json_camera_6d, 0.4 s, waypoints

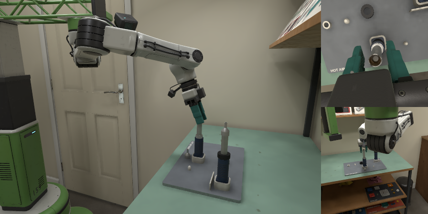R 158 47 810, 35 93 7, -39 21 -90, 38. Base. Camera 415, -1 -97 -22
{"arm": {"position": [0.158, 0.047, 0.810], "rotation": [0.850, -0.288, -0.441, -0.392, 0.211, -0.895], "gripper": 0.038}, "base": [0.000, 0.000, 0.000]}

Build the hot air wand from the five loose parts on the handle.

{"arm": {"position": [0.192, 0.054, 0.802], "rotation": [0.760, -0.114, -0.639, -0.612, 0.204, -0.764], "gripper": 0.058}, "base": [0.000, 0.000, 0.000]}
